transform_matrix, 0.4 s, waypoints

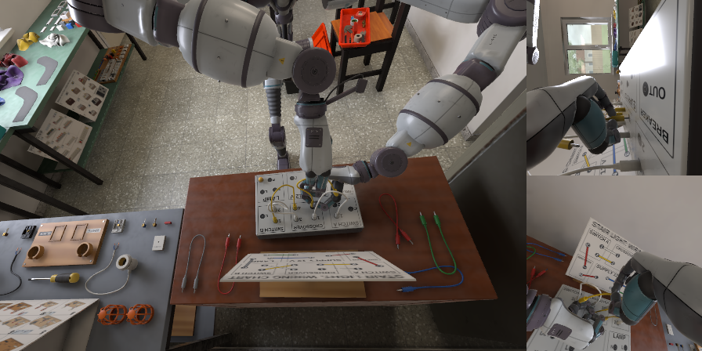R 739 30 251, 1 0 -100, 99 -17 1, 0, tips 24 49 134, 29 65 136, 9 56 79. L 744 13 85, 64 -58 -50, 56 80 -22, 0, tips 23 -43 132, 28 -68 135, 9 -55 79. Base. Camera 1030 -27 799, -49 -12 -86, 3 99 -16
right matrix: 0.170 0.986 0.007 0.739 0.986 -0.170 0.000 0.030 0.001 0.007 -1.000 0.251; gripper: 0.000; thumb: 0.024 0.049 0.134; index: 0.029 0.065 0.136; middle: 0.009 0.056 0.079
left matrix: -0.526 0.558 0.642 0.744 0.138 0.801 -0.583 0.013 -0.839 -0.218 -0.498 0.085; gripper: 0.000; thumb: 0.023 -0.043 0.132; index: 0.028 -0.068 0.135; middle: 0.009 -0.055 0.079
base: 0.000 0.000 0.000

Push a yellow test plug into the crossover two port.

right matrix: 0.159 0.987 0.002 0.738 0.987 -0.159 0.000 0.030 0.000 0.001 -1.000 0.252; thumb: 0.027 0.067 0.123; index: 0.032 0.050 0.125; middle: 0.009 0.055 0.079
left matrix: -0.528 0.544 0.652 0.745 0.114 0.806 -0.580 0.011 -0.842 -0.232 -0.488 0.074; thumb: 0.026 -0.058 0.125; index: 0.031 -0.052 0.126
